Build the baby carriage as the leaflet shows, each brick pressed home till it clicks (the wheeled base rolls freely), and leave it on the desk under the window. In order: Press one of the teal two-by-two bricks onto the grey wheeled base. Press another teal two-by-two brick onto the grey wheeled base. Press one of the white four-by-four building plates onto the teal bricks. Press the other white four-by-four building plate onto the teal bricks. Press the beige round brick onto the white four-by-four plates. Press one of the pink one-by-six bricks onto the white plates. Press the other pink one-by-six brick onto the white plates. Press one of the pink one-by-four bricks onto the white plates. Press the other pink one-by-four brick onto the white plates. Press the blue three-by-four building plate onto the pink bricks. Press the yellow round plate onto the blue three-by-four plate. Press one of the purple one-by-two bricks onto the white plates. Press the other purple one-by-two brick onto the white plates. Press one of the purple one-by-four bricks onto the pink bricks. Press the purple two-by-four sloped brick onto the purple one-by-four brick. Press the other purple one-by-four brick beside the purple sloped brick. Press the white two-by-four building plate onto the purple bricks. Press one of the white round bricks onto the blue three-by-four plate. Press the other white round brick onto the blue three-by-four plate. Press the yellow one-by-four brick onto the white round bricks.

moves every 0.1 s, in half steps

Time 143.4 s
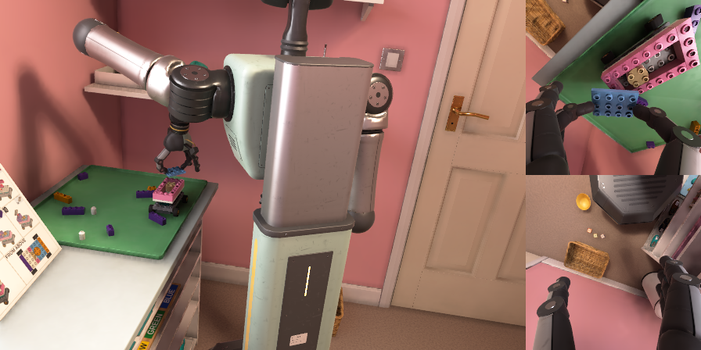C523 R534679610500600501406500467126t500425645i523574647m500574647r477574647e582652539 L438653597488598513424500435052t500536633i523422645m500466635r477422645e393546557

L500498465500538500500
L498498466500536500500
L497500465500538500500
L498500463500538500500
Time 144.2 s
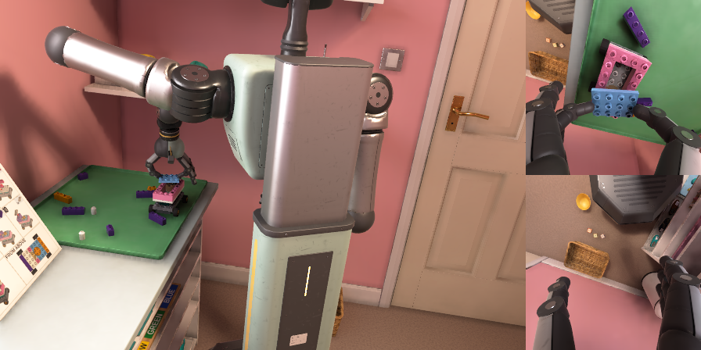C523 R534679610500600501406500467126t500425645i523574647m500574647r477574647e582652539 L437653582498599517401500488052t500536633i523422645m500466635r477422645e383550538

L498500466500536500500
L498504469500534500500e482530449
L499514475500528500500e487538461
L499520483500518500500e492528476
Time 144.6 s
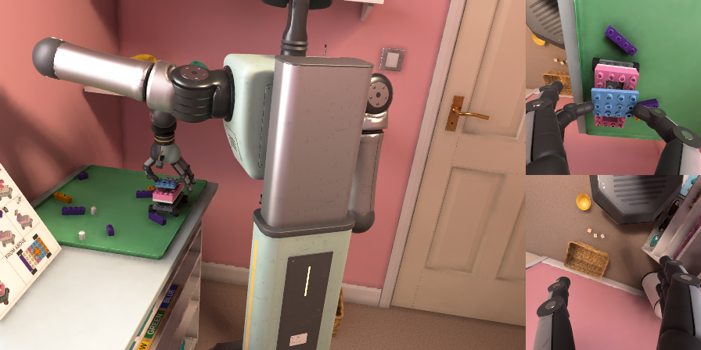C523 R533679610500600501406500467126t500425645i523574647m500574647r477574647e582652539 L437655576502599517401500511052t500536633i523422645m500466635r477422645e379556528

L501514490500508500500e497516489
hold
hold
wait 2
L503498500
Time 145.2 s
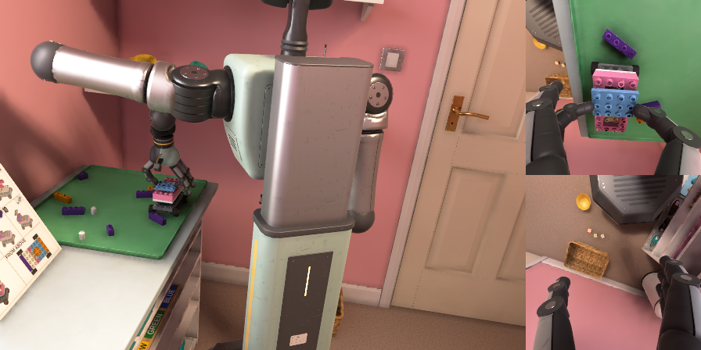C523 R533679610500600501406500467126t500425645i523574647m500574647r477574647e582652539 L437656576502599517401500513052t500536633i523422645m500466635r477422645e379558526

L504498501
hold
L503498500501502501500
hold
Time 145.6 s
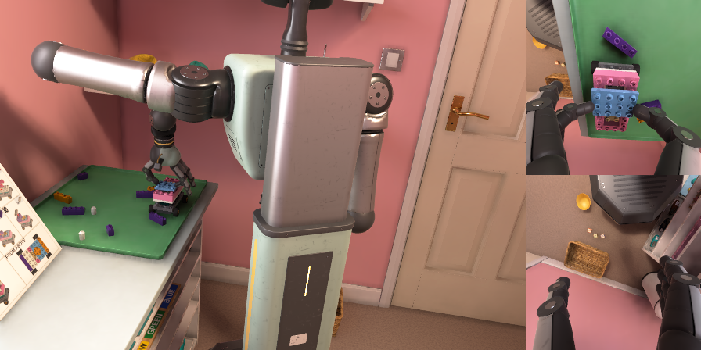C523 R534679610500600501406500467126t500425645i523574647m500574647r477574647e582652539 L437656576502598517401500513052t500536633i523422645m500466635r477422645e379557527

L501500499500500500500
hold
L501498499499500501500
L503498500497500503500t500490497m500516495r500499499
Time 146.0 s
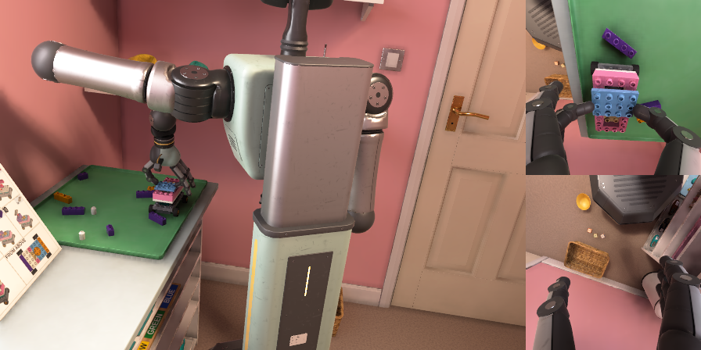C523 R533679610500600501406500467126t500425645i523574647m500574647r477574647e582652539 L437656576501599517401499513052t500536633i523422645m500466635r477422645e379557527

L503502500497500503500t500483494i500498499m500525490r500498499
L503504500t500480492i500499500m500530487r500499499
L501504499m500530486
L501504499t500479491i500501501r500501500
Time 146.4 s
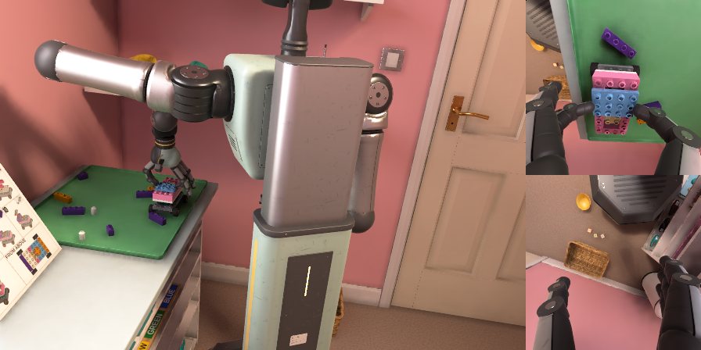C523 R534679610500600501406500467126t500425645i523574647m500574647r477574647e582652539 L437657576501599516401498513052t500536633i523420644m500467635r477421644e379557530

L501510499
L501516499r500501501
L503520497
L500522497
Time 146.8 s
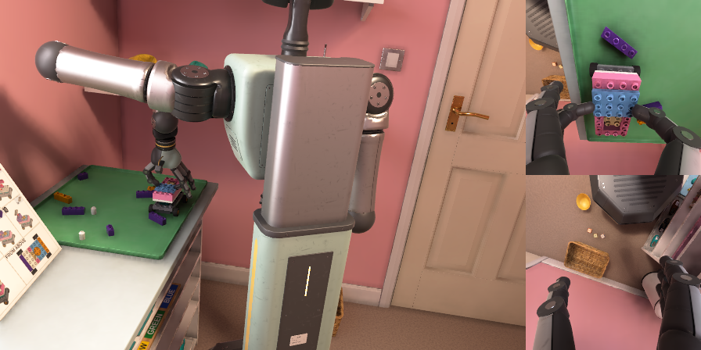C523 R534679610500600501406500467126t500425645i523574647m500574647r477574647e582652539 L437659576500599516401498513050t500534631i523421645m500467634r477422645e379558530

L501520496t500481493
hold
Lm500530488
hold
L501516496t500485497m500523493
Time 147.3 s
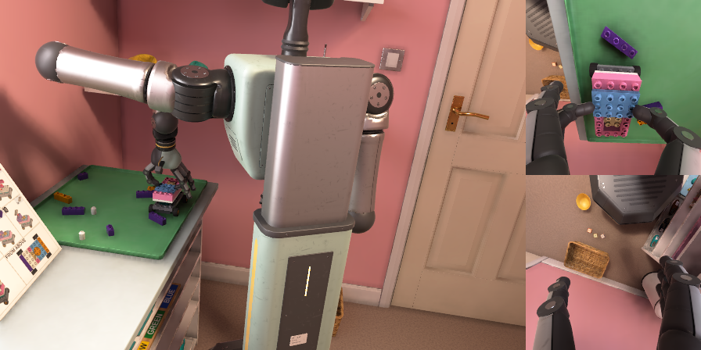C523 R534679610500600501406500467126t500425645i523574647m500574647r477574647e582652539 L437659576500599516401498513051t500535631i523421645m500467633r477422645e379558530

L501508496t500495499m500508498
L501498496t500500501m500500501
L500494497m500499501
L501492499t500501502m500499502
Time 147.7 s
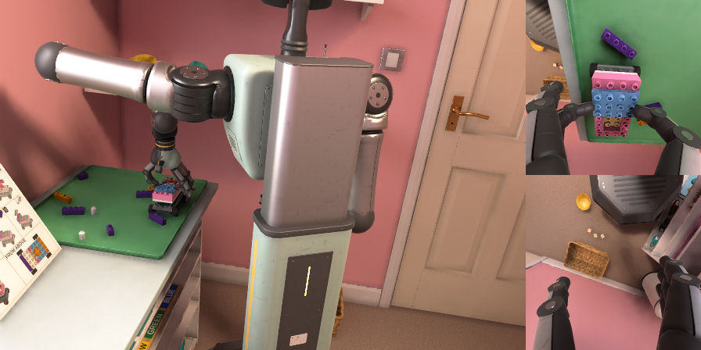C523 R533679610500600501406500467126t500425645i523574647m500574647r477574647e581652539 L437658576501599515401498513051t500535631i523421645m500467634r477422645e379558530

L503490497t500502503m500498503
L503486500t500503504i500496498m500497504r500495498
L495478512499496499500i500487492m500497503r500486492
L486468525496490499500t500500501i500476484m500501497r500476484
